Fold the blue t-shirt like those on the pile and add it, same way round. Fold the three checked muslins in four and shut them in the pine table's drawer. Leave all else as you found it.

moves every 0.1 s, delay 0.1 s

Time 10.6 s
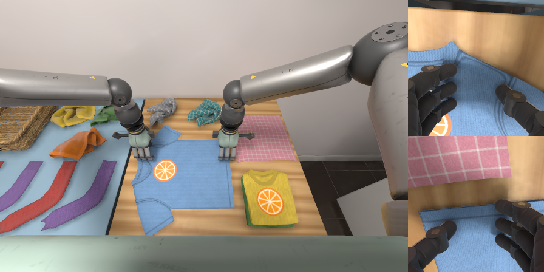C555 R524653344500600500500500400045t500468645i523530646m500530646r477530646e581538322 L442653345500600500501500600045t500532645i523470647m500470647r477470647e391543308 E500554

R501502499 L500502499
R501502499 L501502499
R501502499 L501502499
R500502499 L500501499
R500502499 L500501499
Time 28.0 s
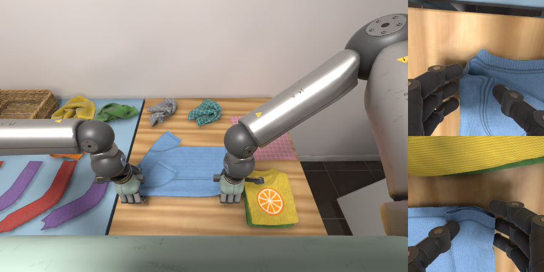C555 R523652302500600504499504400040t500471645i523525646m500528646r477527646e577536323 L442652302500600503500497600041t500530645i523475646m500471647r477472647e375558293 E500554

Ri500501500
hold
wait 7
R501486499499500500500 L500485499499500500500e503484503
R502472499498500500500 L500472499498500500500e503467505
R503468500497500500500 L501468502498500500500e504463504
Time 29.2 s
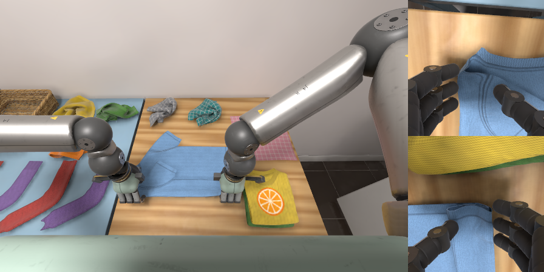C555 R523649302500600503499503400040t500470645i523528647m500528646r477528646e578534322 L442649302500600503500497600041t500530645i523472646m500472647r477472646e375555293 E500554

R502471504 L502470506498501501500e505464505
R501475512 L503474514e508466506
R501479519 L504478522499500500500e509473505
R501480523499500500500 L504480526e507481504
R501480523 L504480526e508481504
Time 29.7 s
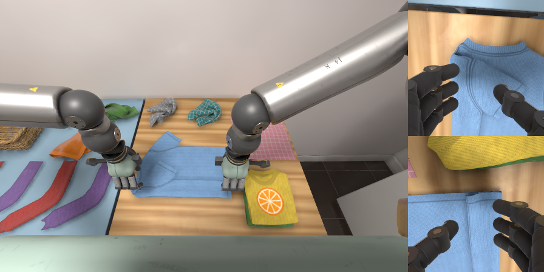C555 R524634309500600500499500400040t500470645i523528647m500528646r477528646e584522318 L443634310500600500501500600040t500530645i523472646m500472647r477472646e377537295 E500554

R501480522 L504480524e512478505
R501480522 L505480525e512482506
R501484522 L505484526e511489507
R500489523 L505489528
R500494524 L505494531
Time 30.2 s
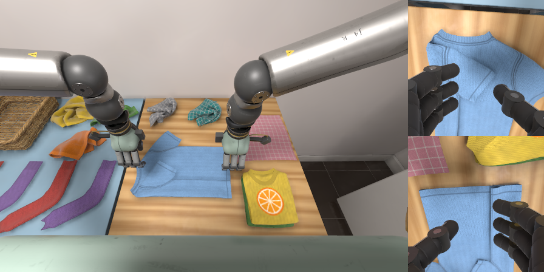C555 R524624322500600500499500400040t500470645i523528647m500528646r477528646e588515314 L445624325500600500501500600040t500530645i523472646m500472647r477472646e382527298 E500554

R501498523 L505497531
R501499523 L506498531
R501499523 L506498531
R501499523e493499502 L506498531
R501498523 L506498531
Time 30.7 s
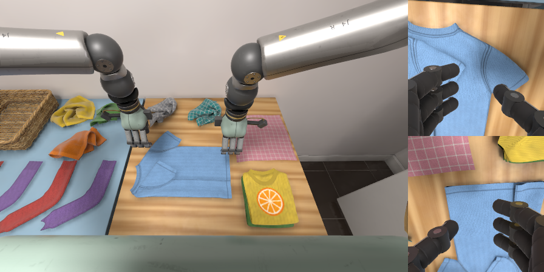C555 R524623335500600499499499400040t500470645i523528647m500528646r477528646e587516314 L448623343500600499501501600040t500530645i523472646m500472647r477472646e390526304 E500554

R501498523 L505499531e520498514
R501499522 L506499530e522498514
R500498523 L506498531
R500498521 L506498529
R500499513 L503498517
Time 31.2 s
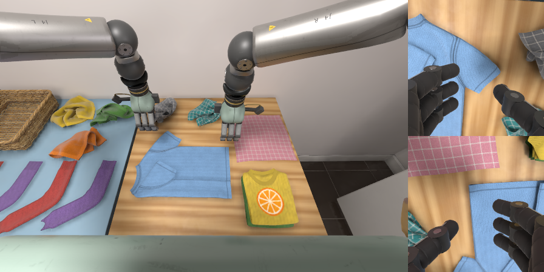C555 R524622348500600499499499400040t500470645i523528647m500528646r477528646e583516316 L451622360500600499501501600040t500530645i523472646m500472647r477472646e401525311 E500554

L501499504
hold
hold
R501499499
hold
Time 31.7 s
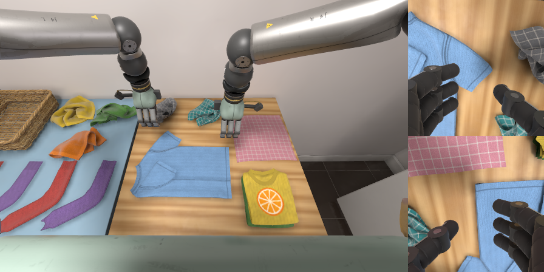C555 R524622350500600500499500400040t500470645i523528647m500528646r477528646e582516316 L452622363500600500501500600040t500530645i523472646m500472647r477472646e404526313 E500554

R501505498t500504500i500496500m500497500r500497500 L502505500t500497500i500503500m500504500r500503500
R501514495t500505500i500495500m500495500r500495500 L505514501t500495500i500504500m500505500r500505500
R501520494t500501500i500499500m500499500r500499500 L508520502i500504500
R502522494t500507498i500496499m500497499r500497499 L508522503t500494499m500503499
R502522493501500500500t500502500i500498500m500499500r500499500 L508522503t500499500i500500501m500501500r500501500
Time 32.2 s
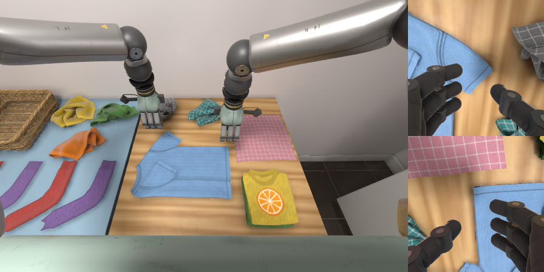C555 R524628349500600500499500400034t500473645i523525647m500525646r477525646e582520317 L454628364500600500501500600033t500526645i523476646m500476647r477476646e406529315 E500554

R501522493t500504499i500498499m500498500r500498500 L508522502t500497500i500501500m500503500r500502500
R501522493t500508498i500495499m500496499r500495499 L508522502t500500501i500501500m500500501r500501500
R502522494t500499500i500500501m500500501r500500501 L508521503
R502522495t500498501i500501501m500500501r500500501e494513505 L507522502t500501500m500499500
R501522497m500501501 L504523500r500499500
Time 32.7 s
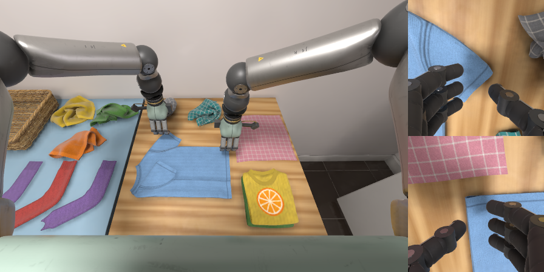C555 R525642346500600500499500400026t500479644i523521646m500523646r477522646e582528320 L458642367500600500501500600029t500524645i523477646m500477647r477478646e411537319 E500554

R500522498 L501523499
R500523498 L500523499
R500517499 L500517499
R501508499 L500507499
L501500499501499499500
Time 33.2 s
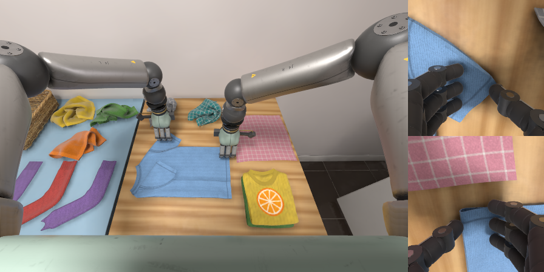C555 R525653345500600500499500400029t500476645i523523647m500523647r477523647e580535322 L459653367500600500501500600030t500524645i523477646m500477647r477477646e414544321 E500554

Le502498500
L500499498500500500500
R500498499
hold
hold
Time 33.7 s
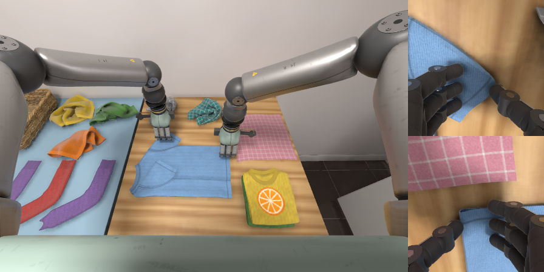C555 R525651345500600500499500400029t500476645i523523647m500523647r477523647e580534322 L459652367500600500500500600030t500525645i523477646m500477647r477477646e414542320 E500554

hold
R500500499 L500500499
R500502499 L500501499
R500502499 L500502499
R501502499 L500502499
R501502499 L500502499
R500502499 L501502499
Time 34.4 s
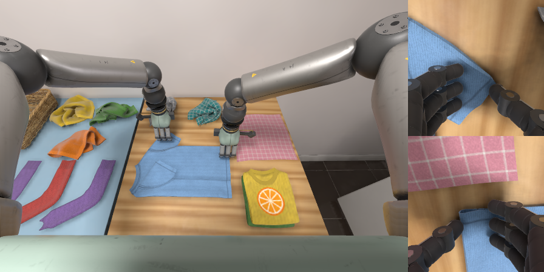C555 R525652346500600500499500400029t500476645i523523647m500523647r477523647e580535322 L459653367500600500500500600030t500525645i523477646m500477647r477477646e414543321 E500554

R500502499 L501503499
R500502499 L500503499
R500503499 L500503498
R500503499
Rr500501500
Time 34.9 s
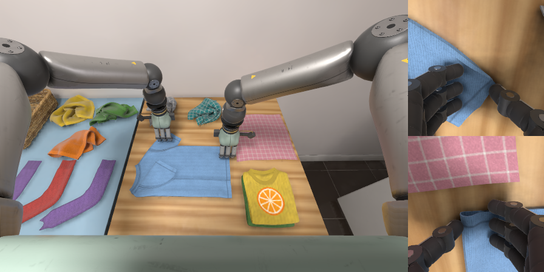C555 R525653346500600500499500400029t500476645i523523647m500523647r477523647e580536322 L459654367500600500500500600030t500524645i523477646m500477646r477477646e414543321 E500554

L500502499r500500501
Li500499501
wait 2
R500502499t500502500i500497500m500498500r500499500 Lt500498500i500502500m500502500r500502500
R500502498t500505500i500494500m500496500r500496500 L500502498t500495500i500505500m500504500r500505500
R500502497 L500502497
R500502497t500505500i500494500m500496501r500496501 L500502496t500495500i500505500m500504500r500505500
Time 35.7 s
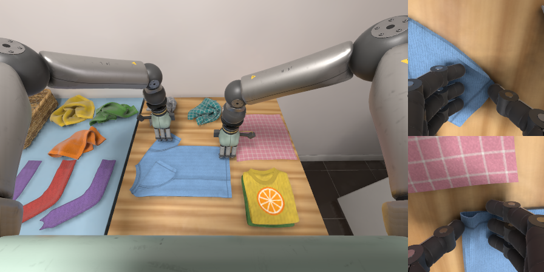C555 R525654345500600500499500400024t500478645i523519647m500520646r477520646e580536323 L459654367500600500500500600025t500522645i523480646m500479646r477480646e414543321 E500554

R501502497t500505500i500494500m500497501r500496501 L500502496t500495500i500504500m500504500r500505500
R501502497t500505500i500494500m500496501r500496501 L500502497i500504500m500504500r500504500
R500502497t500505500i500494499m500496500r500496500 L500502497t500496500i500504500m500504500r500504500
R500502497t500505500i500494499m500496500r500495500 L500502497t500495500i500504500r500504500
R500502497t500505500i500495500m500496500r500496500 L500502497i500504501m500503501r500504501
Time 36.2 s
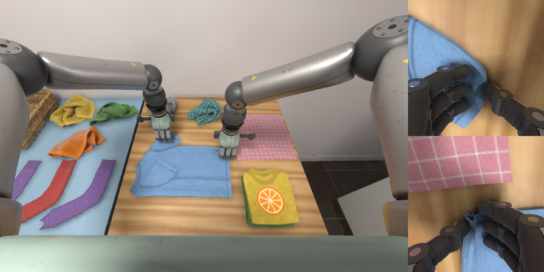C555 R525654344499600500499500400012t500485645i523511647m500514646r477514646e580536323 L459654365500600500500500600013t500516645i523486646m500485646r477486646e413543321 E500554

R501502497t500505500i500495500m500496500r500496500 L500502496t500495500m500503501r500504501
R501501497t500505500i500496500m500497501r500496501 L499502496t500495500i500504500m500503500r500504500
R501502497t500505500i500495500m500497501 L499502496t500495500i500505500m500504500r500505500
R501502497t500505500i500495500m500497501r500496501 L500502496t500495500m500504500r500504500
R501502496t500506499i500495500m500496500r500495500 L500502496t500495500i500504501r500504501
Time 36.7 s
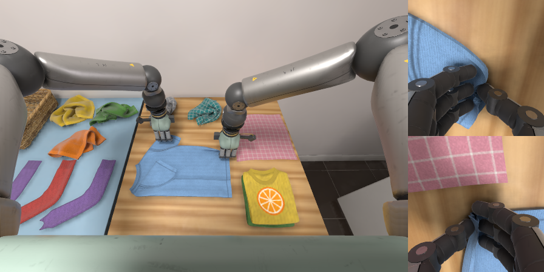C555 R525654343499600500499500400002t500490645i523505647m500510646r477509646e581536322 L459654364500600500500500600003t500511645i523491646m500490646r477492646e412543321 E500554

R501502496500500499500t500502499m500495500r500495500 L500502496t500495500i500504501m500504501r500504501
R501503496m500499500r500495500 L500503496t500494499i500504500m500504500r500505500
R501502496r500495500 L499503496t500499499i500505500m500505500r500505500
Rt500512495i500496498m500496498r500497498 Lt500494498i500502499m500503499r500502499
Rt500523488i500491495m500490495r500493495 Lt500483492i500507497m500509497r500507497
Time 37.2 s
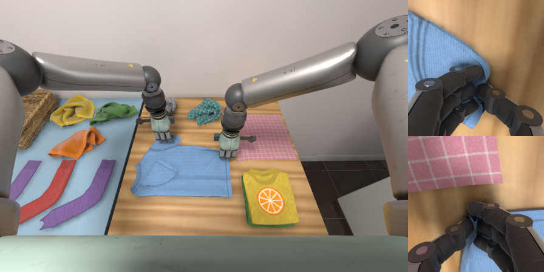C555 R525654341500600501499501400001t500489646i523500647m500508647r477502647e581536322 L459654363500600500500500600000t500510646i523497647m500493647r477498647e411543320 E500554

R500502498t500531481i500486492m500484493r500488493 L500502498t500472484i500512493m500514493r500511493
R500502498t500530481r500489494 Lt500468479i500514492m500517491r500513492
Rr500493496 Lt500469480i500509495r500509495
Ri500498499m500480492 Lm500520492
Rt500525483r500498499 Lt500472481r500501500
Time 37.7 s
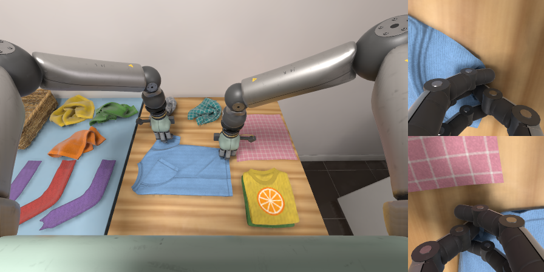C555 R525653341500600501499501400000t500496643i523486639m500513647r477492640e581536322 L459654363500600500500500600000t500505645i523511639m500489646r477511639e411543320 E500554

Rt500524484
hold
R501502497 L499498498
R501499497501500500500 L499492496
R501496497502500500500 L500486496
R501494497503500500500 L501483496t500475483
R500493498503500500500m500476490 L501483494m500525490
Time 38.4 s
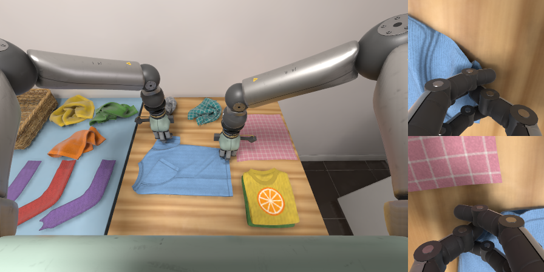C555 R525653341500600501499501400000t500500642i523486639m500515648r477492640e581535322 L459652361500600500500500600000t500501643i523511639m500486648r477512639e410541319 E500554

R500494497503500500500t500518487e504499499 L500485491501500501500
R500494498504500500500e506503499 L500487489
R500495497504500500500e507504499 L500488488501500500500r500501500
R501495498503500500500e506504499 L500487488502500500500
R500495497503500500500 L500487488t500482487
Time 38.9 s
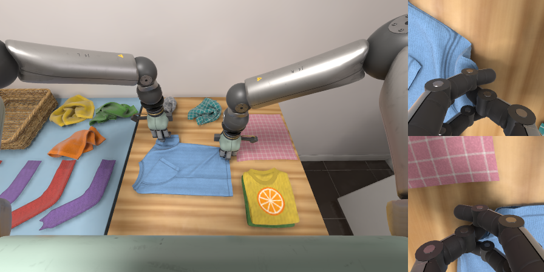C555 R525650340500600508500508400000t500502640i523486639m500515649r477492640e584535321 L459643357500600502500498600000t500497641i523511639m500484650r477512639e406536317 E500554

R500495497504500500500 L500488488502500500500m500528488
R500495497504500500500 L500489487i500501500
R500495497504500500500 L500491486501500500500
R501496496504500500500 L500493485502500500500t500482487
R501498495504500500500 L501494484i500501500r500501500
